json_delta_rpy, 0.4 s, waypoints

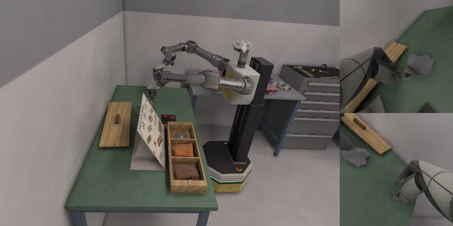R 694 -193 163, 0 0 -100, 99 17 0, 13, tips 15 30 134, 16 72 136, 7 47 80, -11 44 72. L 754 133 134, 1 0 -100, -94 35 -1, 0, tips 17 -43 136, 19 -55 136, 7 -49 67, -11 -47 60. Base. Camera 814 1566 866, -12 -85 -51, -99 10 7

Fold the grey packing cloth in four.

{"right": {"position": {"x": 0.1, "y": -0.2, "z": -0.1}, "thumb": {"thumb_x": -0.1, "thumb_y": -0.6, "thumb_z": -0.2}, "index": {"index_x": -0.1, "index_y": 0.0, "index_z": -0.1}, "middle": {"middle_x": -0.1, "middle_y": 0.1, "middle_z": 0.2}, "ring": {"ring_x": 0.0, "ring_y": 0.3, "ring_z": 0.1}}, "left": {"position": {"x": -25.6, "y": -20.1, "z": 14.3}, "rotation": {"roll": 0.0, "pitch": 0.3, "yaw": 1.4}, "thumb": {"thumb_x": 3.9, "thumb_y": -34.3, "thumb_z": -15.0}, "index": {"index_x": 4.7, "index_y": 30.5, "index_z": -16.1}, "middle": {"middle_x": 0.0, "middle_y": 0.8, "middle_z": 0.6}, "ring": {"ring_x": 0.0, "ring_y": -0.1, "ring_z": 0.0}}, "base": {"forward": 0.0, "left": -0.1, "turn_left": 0.0}}
